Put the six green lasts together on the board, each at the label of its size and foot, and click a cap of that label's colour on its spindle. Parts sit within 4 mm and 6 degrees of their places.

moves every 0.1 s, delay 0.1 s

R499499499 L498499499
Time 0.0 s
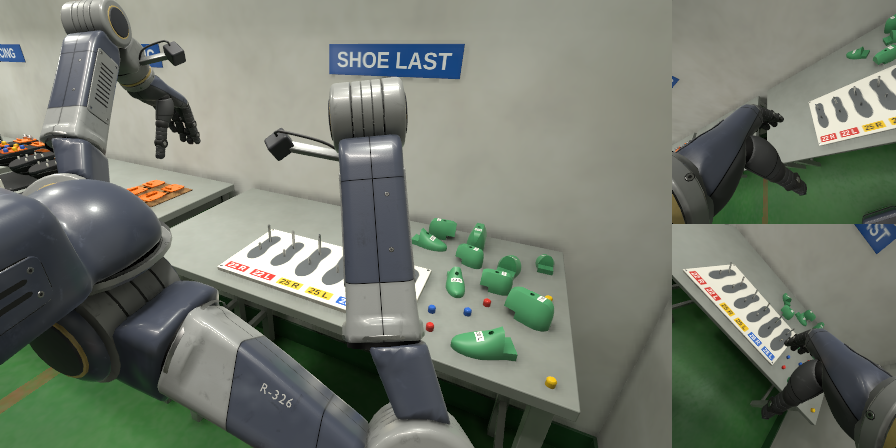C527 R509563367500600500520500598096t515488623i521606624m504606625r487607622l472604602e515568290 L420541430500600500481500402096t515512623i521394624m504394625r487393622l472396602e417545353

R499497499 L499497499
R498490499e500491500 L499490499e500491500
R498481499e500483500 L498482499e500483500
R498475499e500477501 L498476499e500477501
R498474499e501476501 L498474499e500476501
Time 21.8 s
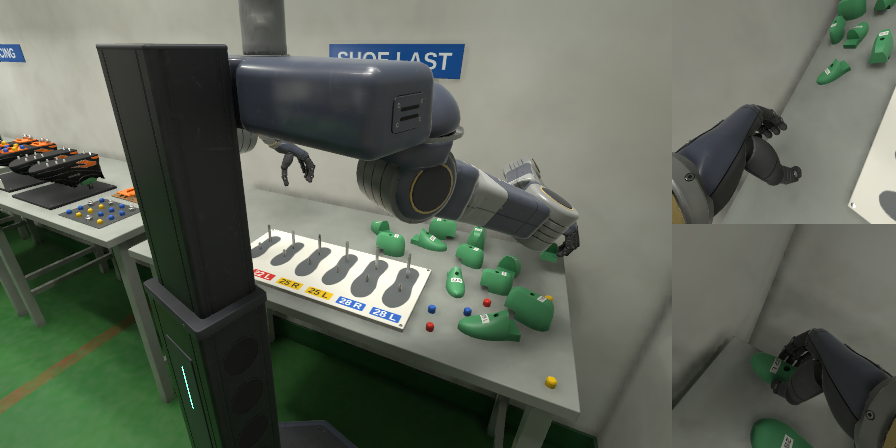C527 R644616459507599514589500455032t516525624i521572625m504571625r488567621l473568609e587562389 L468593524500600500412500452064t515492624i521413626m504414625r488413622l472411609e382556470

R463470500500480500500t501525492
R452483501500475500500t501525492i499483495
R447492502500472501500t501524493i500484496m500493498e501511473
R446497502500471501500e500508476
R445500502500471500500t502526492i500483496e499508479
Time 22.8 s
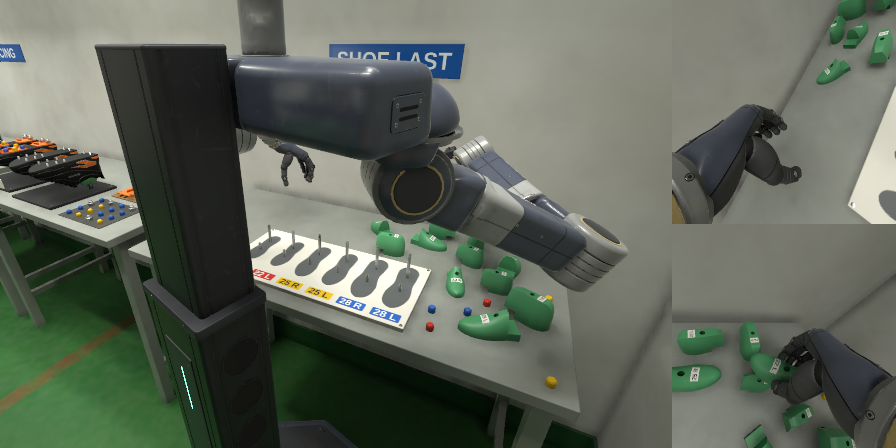C527 R595599460494599515592500540033t515524624i521572626m504571625r488567621l473568609e590566366 L468593524500600500412500452064t515492624i521413626m504414625r488413622l472411609e382556470

R445499502500472500500e499502499
R446500503500472501500e500500503
R446500503500472501500i499483496m500492497e501499506
R445499503500472501500e501498510
R445499503500472500500e501498514
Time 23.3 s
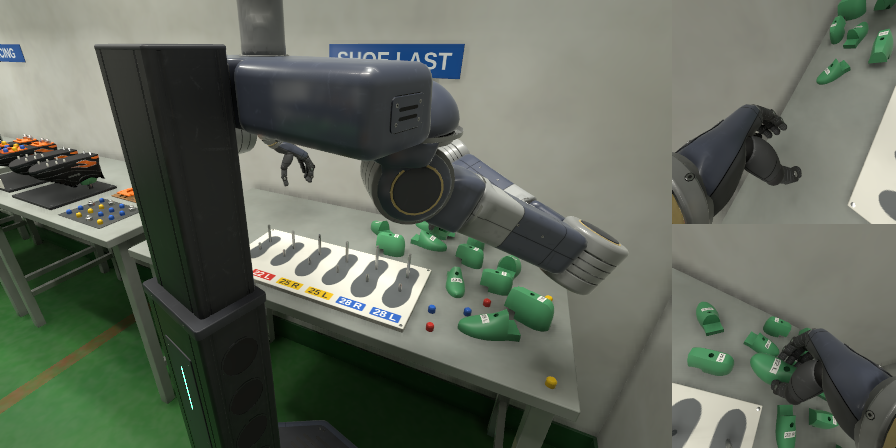C527 R562600461487599508553500585033t515524624i521572626m504571625r488567621l473568609e590566366 L468593524500600500412500452064t515492624i521413626m504414625r488413622l472411609e382556470

R446500502500472500500e500497518
R445500502500472501500e499497522
R445499503500472501500i500483495m501492497r500500501e498496526
R446499503500472500500e496496530
R446499503500472500500e494495534
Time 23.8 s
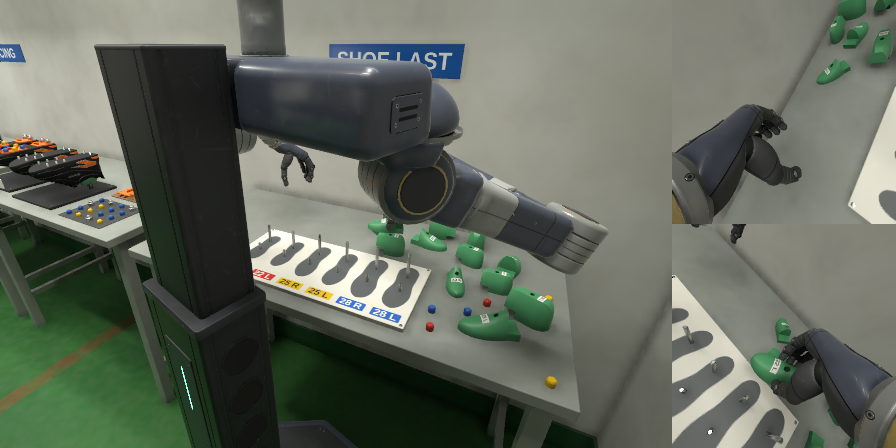C527 R531600462484599500502501600032t515524624i520572626m504571625r488567621l473568609e589564377 L468593524500600500412500452064t515492624i521413626m504414625r488413622l472411609e382556470

R445499503500472501500r499499500e491495536
R445499503501472501500t502527491i500482495r499498500e487495538
R445499503501472501500t503528491
R445499502500472501500
R445499502500472500500r500499500
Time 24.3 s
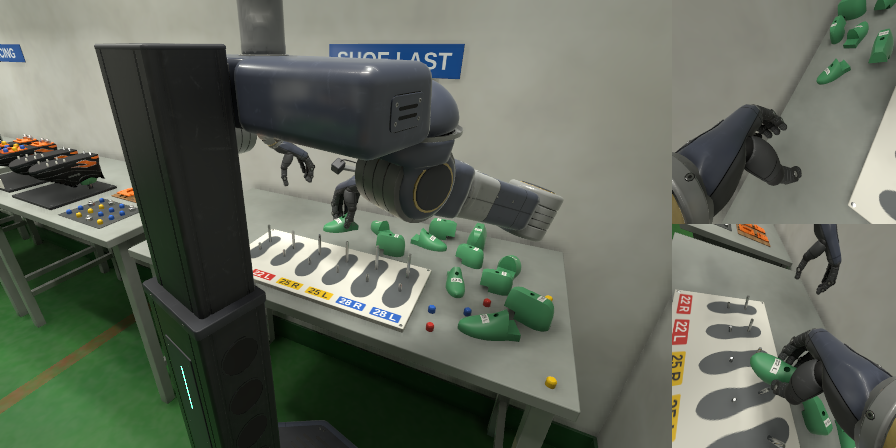C527 R501600464486599491450501587032t515524624i521572625m504571625r487567622l473568609e583561398 L468593524500600500412500452064t515492624i521413626m504414625r488413622l472411609e382556470

R445501502501473500500
R446505502501473501500e465499538
R449510502500475501500e463500534
R463519503500483500500
R478529503501492500500
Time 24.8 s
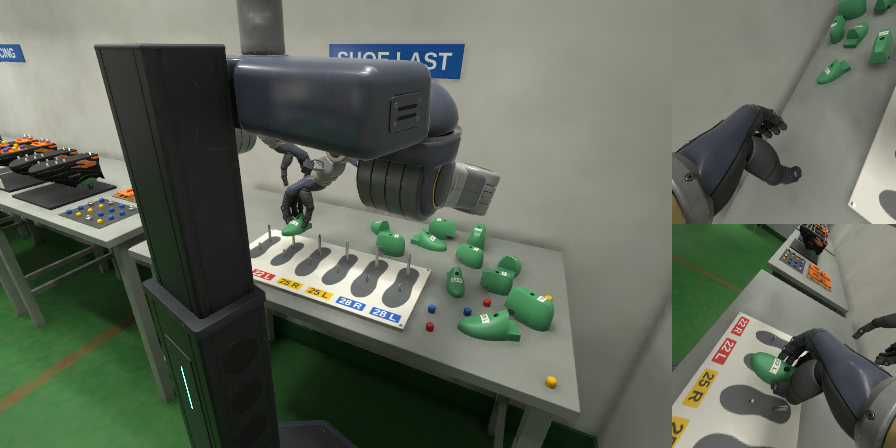C527 R471602465492599485414501551032t515524624i522572625m504571625r487567622l473568609e564560419 L468593524500600500412500452064t515492624i521413626m504414625r488413622l472411609e382556470

R493529503
R502523503
R503515503
R502510502500500500500t501520494i499486497m500494498r501500500
Rt500519495i499487497
